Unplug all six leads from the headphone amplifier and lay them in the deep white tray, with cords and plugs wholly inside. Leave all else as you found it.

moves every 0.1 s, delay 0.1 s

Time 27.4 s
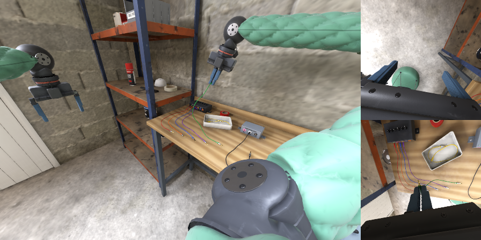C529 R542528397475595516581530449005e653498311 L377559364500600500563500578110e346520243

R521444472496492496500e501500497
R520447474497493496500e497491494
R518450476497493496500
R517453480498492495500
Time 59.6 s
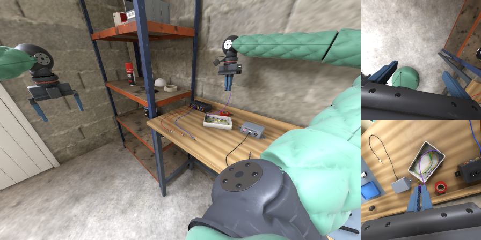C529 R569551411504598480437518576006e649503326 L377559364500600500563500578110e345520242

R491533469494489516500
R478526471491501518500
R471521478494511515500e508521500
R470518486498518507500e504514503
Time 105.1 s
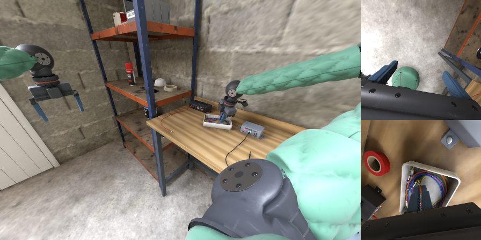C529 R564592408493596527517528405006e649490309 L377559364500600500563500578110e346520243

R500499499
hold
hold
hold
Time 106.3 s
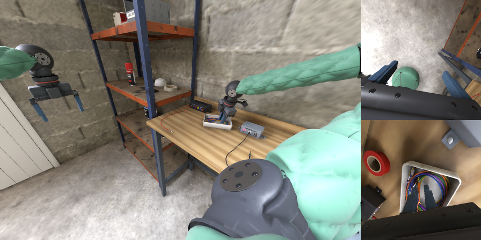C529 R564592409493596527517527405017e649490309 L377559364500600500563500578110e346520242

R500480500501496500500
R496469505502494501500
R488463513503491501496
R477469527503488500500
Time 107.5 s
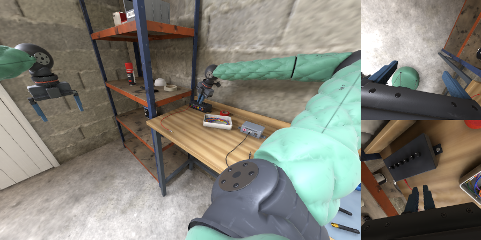C529 R530577450475592530557539427013e639513351 L377559364500600500563500578110e346520242

R477517532503489502500 L501499499
R486518520503492501500
R494515511502495501500 L501497498
R498508504
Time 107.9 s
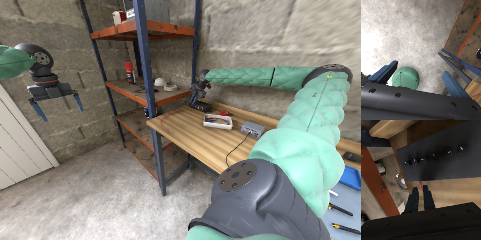C529 R523585460470591529564542436013e635522360 L377559364500600500563500578110e346519241

R500501500501499500500
R500499499
hold
L500499499
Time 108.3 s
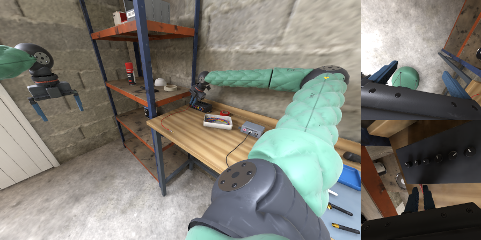C529 R523586461470591529565542437013e635523361 L377559364500600500563500578110e346520242

hold
hold
R501497498
hold
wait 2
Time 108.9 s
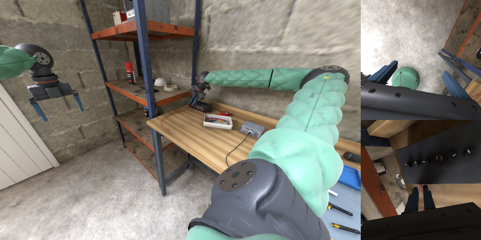C529 R523586461470591529565542437013e635523361 L377559364500600500563500578110e346520242

R497504500
R495511502
R494513503
R496509502
R498505501
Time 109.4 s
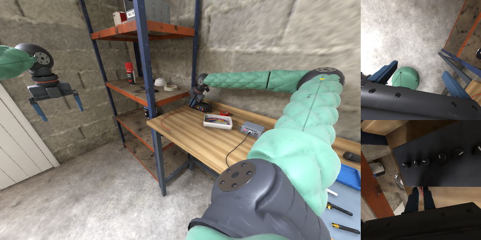C529 R521590462470591529565542437013e633525363 L377559364500600500563500578110e346520242

R499501500500500500487
R500499499
hold
hold
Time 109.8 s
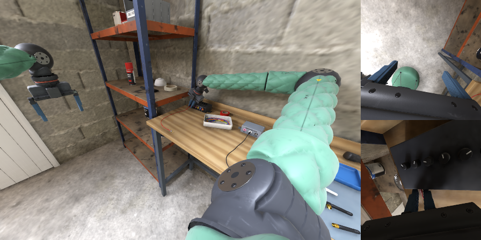C529 R521592462470591529565542437006e633526364 L377559364500600500563500578110e346520242

R500498498
R497498495
R493498491
R486498484
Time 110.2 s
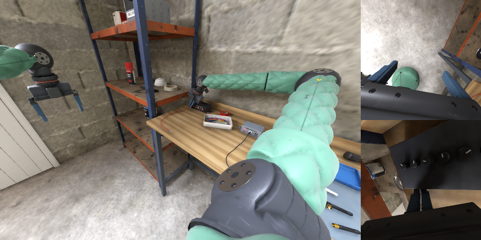C529 R520592461470591530565542437005e633525364 L377559364500600500563500578110e346520241

R481497479
R482493480
R485488481
R489478484500498500500
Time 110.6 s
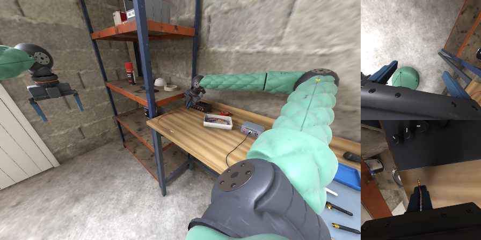C529 R513590454470591529565542437005e632526365 L377559364500600500563500578110e346520242

R493468487500496500500
R497458488499492499500
R500451488498488498500
R502443490498484497500
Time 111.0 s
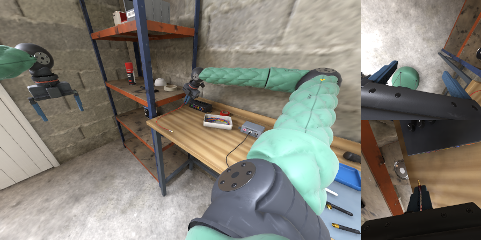C529 R511574449468592525572540444005e633525364 L377559364500600500563500578110e346520242

R505438491498481497500
R508432491498478496500
R509432491498478496500e484526524
R507451493498484497500
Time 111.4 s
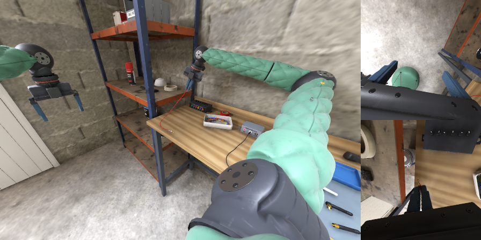C529 R514547446467594513588535467005e631530368 L377559364500600500563500578110e346520242

R504471495499490498500
R503481496500494498500
R503482496500495499500
R503482496500494499500
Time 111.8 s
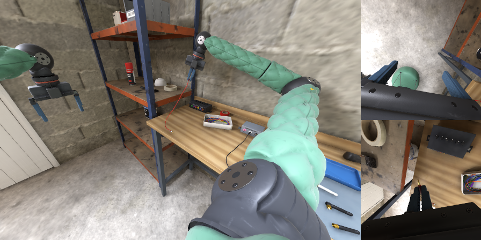C529 R515538444468595508592533477005e627535372 L377560364500600500563500578110e346520242

R502482496500494499500
R503482496500495499500
R504483496499495499500e487512513
R505480496500493498500e492491505
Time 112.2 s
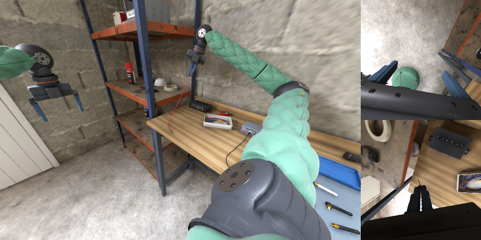C529 R516531444469595505594531484005e623540377 L377560364500600500563500578110e346520242

R504476494500491498500e498464494
R503471493500490498500e500450488
R503469493500490498500e496454490
R503469494500488498500e492460493
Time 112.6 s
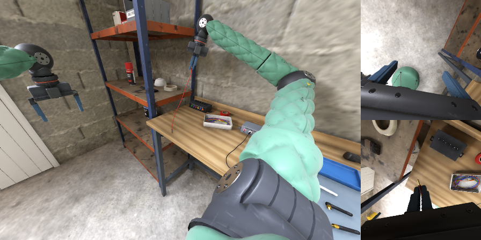C529 R517520442472596500596528497005e622524374 L377559364500600500563500578110e346520241

R503464493501483497500e489453491
R503458492501479496500e484446490
R501459489501477496500e482447489
R500466488501477496500e481448486
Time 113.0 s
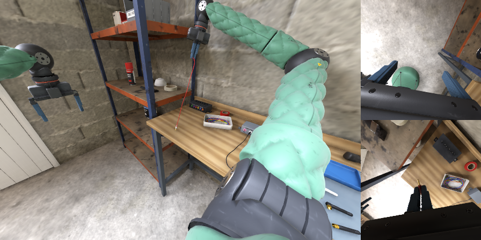C529 R518505439478597494594523525005e618505368 L377560364500600500563500578110e346520242

R501471488502477495500e482449483
R502476489503477495500e483460487
R505478488503477496500e486466487
R508481487503477496500e488466483
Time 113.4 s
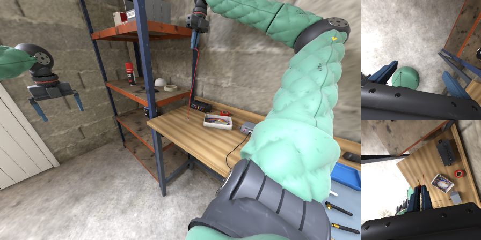C529 R519495435487599491581516556006e614487361 L377559364500600500563500578110e346520242

R512480486503477496500e490466479
R515479484503476496500e492468477
R517480484504476497500e495473477
R518482484504476497500e499482481
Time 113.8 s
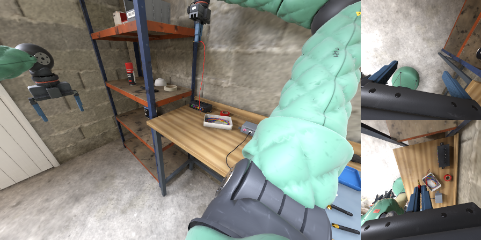C529 R525487430495600493558509581006e613474349 L377559364500600500563500578110e346520242

R518484484504477498500e501486482
R517487484504478498500e504492486
R514489484504481498500e507501493
R510492484503484498500e507506500
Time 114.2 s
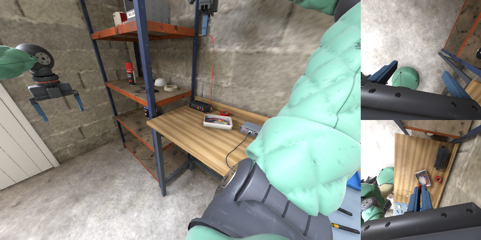C529 R532482424499600498530503595006e617472342 L377559364500600500563500578110e346520242

R506495485502488499500e504502498
R503497486502493500500e501496494
R500499487501496500500e498493492
R498499488e496491493
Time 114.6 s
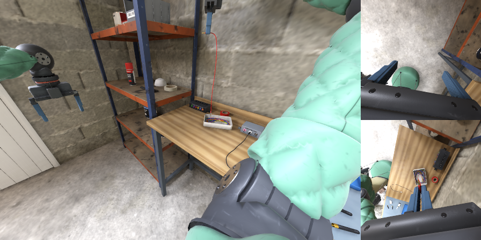C529 R533481419500600500518500598006e620471337 L377559364500600500563500578110e346520242

R498500492e495494499
R499500495e496498503
R500500497
hold
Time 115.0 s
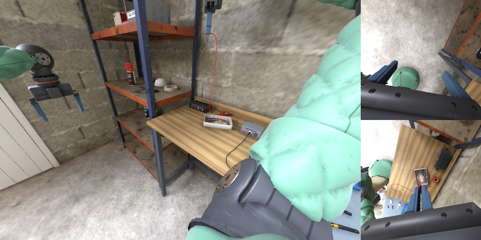C529 R532482417500600500518500598006e620470335 L377560364500600500563500578110e346520242

hold
hold
hold
hold
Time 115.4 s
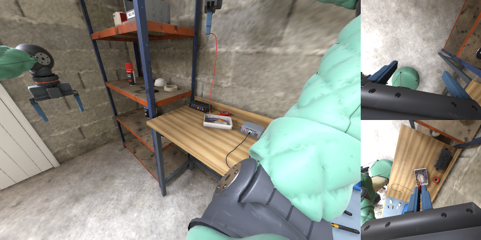C529 R532482417500600500518500598006e620470335 L377559364500600500563500578110e346520242

R499498498
hold
hold
hold
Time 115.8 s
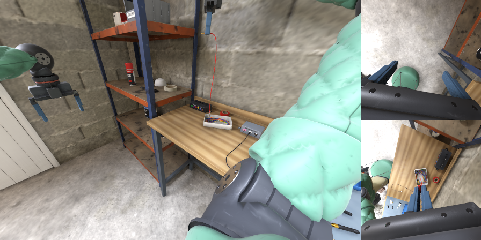C529 R532482417500600500518500598006e620470335 L377560364500600500563500578110e346520242

hold
hold
hold
hold
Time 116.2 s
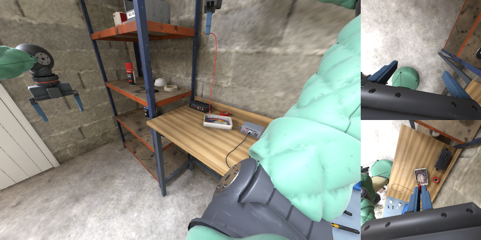C529 R532482417500600500518500598006e620470335 L377559364500600500563500578110e346520242

hold
hold
hold
hold
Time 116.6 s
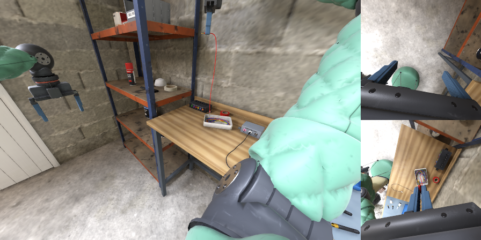C529 R532482417500600500518500598006e620470335 L377560364500600500563500578110e346520242

hold
hold
hold
R501499498500498500500
R502501500500488500500
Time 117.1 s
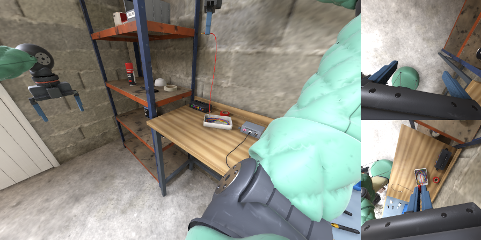C529 R532482417500600500517500599006e620470336 L377560364500600500563500578110e346520242

R505504503500477500500e500508511
R508508506500465500500e502511512
R510509507501458500500e504519518
R512510509500457498500e500509510
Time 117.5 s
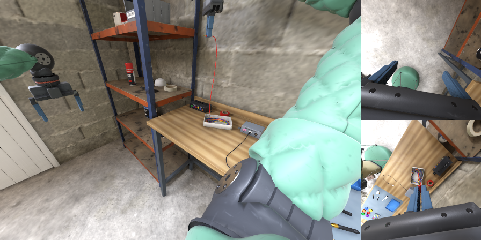C529 R535485419500600500472500596006e623476340 L377560364500600500563500578110e346520242

R515510511500459495500e493492499
R519506512501466492500e489481491
R522504514503474490500e490486496
R526504517504482488500e493493501
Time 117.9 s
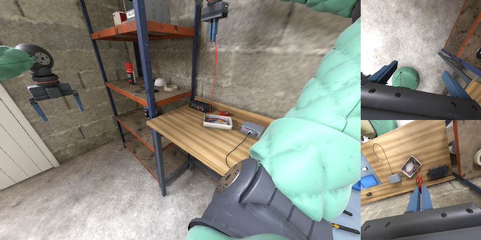C529 R542489425509600503429505570006e622472336 L377559364500600500563500578110e346520242

R528506518505490488500e496499504
R529507517506499490500e498500502
R530509515506507493500
R528512511506516497500
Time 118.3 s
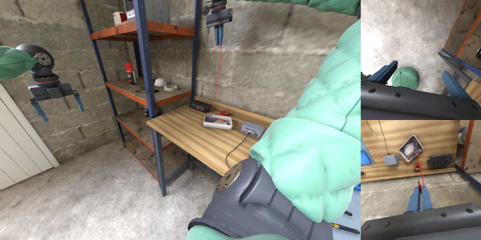C529 R554493433523597510427510568006e623472334 L377560364500600500563500578110e346520242

R525516508506523502500
R519521506507530505500e504503498
R513526505507535507500e501500499
R502529505508540506500e497500505
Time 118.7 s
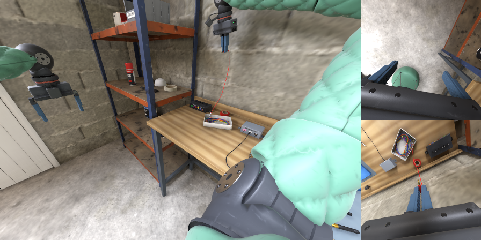C529 R563503437522597510460500592006e626473331 L377559364500600500563500578110e346520242

R492533506508544505500e492501513
R482536508506546502500e478492519
R474539509504548501500e466484524
R470540508502550502500e461484528
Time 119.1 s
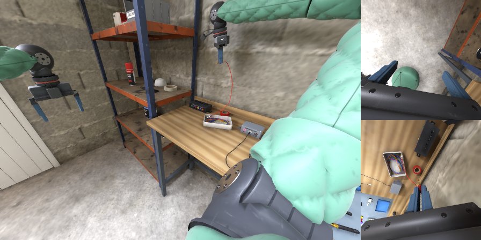C529 R556518441523597504526490596006e619469336 L377559364500600500563500577110e346520242

R472539507501548503500e465490528
R482526503500532503500e477497522
R494509500500513502500
hold
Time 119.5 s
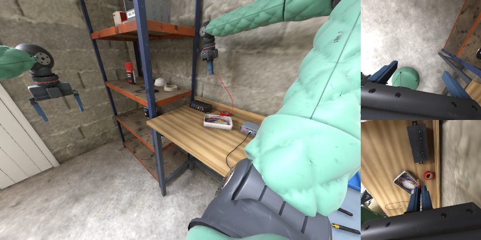C529 R548530443519598494567491574006e611465341 L378560364500600500563500578110e346520242

hold
L500499499
hold
R499499500 L500499499
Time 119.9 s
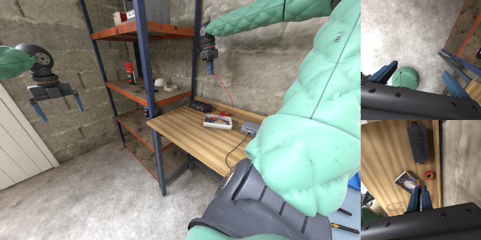C529 R548530443519598494567492574006e610466342 L377560364500600500563500578110e346520242

hold
R500498499
hold
hold
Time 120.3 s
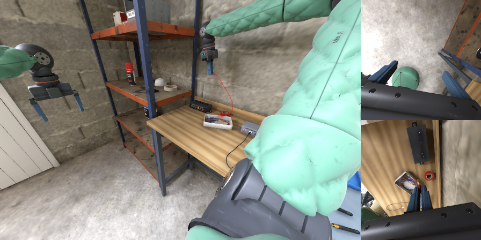C529 R548530443519598494567492574006e610466342 L377559364500600500563500578110e346520242

hold
R500498498
R499502497500505502500
R497511496500517505500
R496522495501529508500e511520513
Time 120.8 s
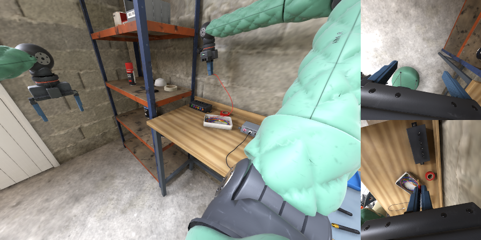C529 R547532443515599492575494566006e611466342 L377559364500600500563500578110e346520242

R496529494503538510500e518523508
R498533494506543512500e518513496
R503532493512545512500e514496479
R510530491519546509500e508482465
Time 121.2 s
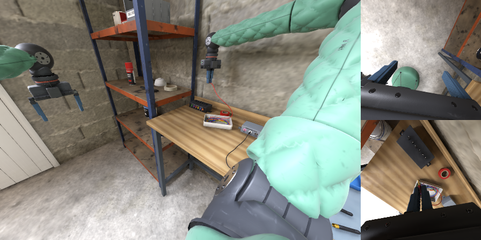C530 R547547441496600498599504513006e619470337 L377559364500600500563500578110e345520241

R518526489524543504500e492466457
R524521489525539499500e469451458
R526516488521535495500e459454471
R526514487517532493500e474475487 L500500500
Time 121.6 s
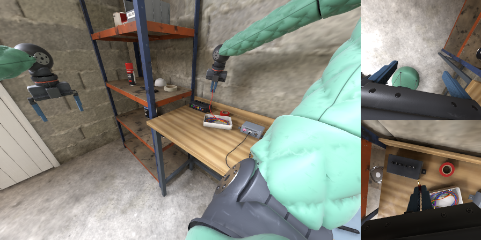C529 R556557438504595532590510458006e611453319 L377559364500600500563500577110e346520243

R527514485511531493500e496498501
R528514480505535496500e514514510 L502498500
R525516473500536500500e530528514
R518518468496532506500e544543513
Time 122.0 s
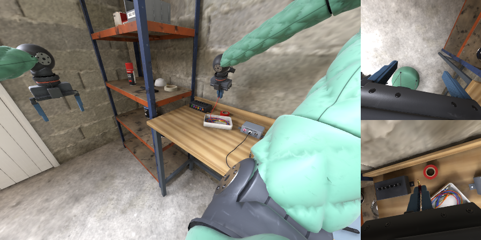C529 R567564430525591533561511422006e617457317 L378560364500600500563500578110e346520243

R510522466495524510500e552553508
R502523468496512513500e545547501
R497525470497504514500e532533495
R494527470497500515500e527528490
